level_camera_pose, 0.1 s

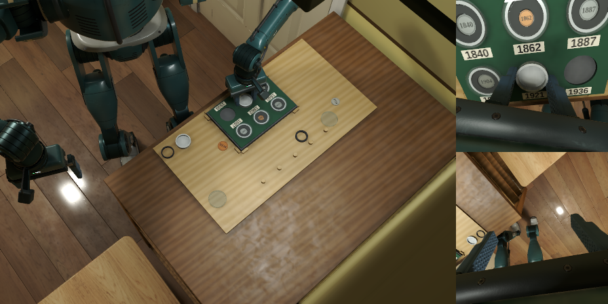R -390 1046 380, 0 100 0, -96 0 -27, 110. L 67 1300 737, 2 100 -4, -93 1 -36, 45. Base. Camera 2141, 1 92 40, 100 -1 0
R403762345500600500404500473110 L517825434502600496407501464045 B500500500

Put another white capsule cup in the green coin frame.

L517825434501600499407501464038
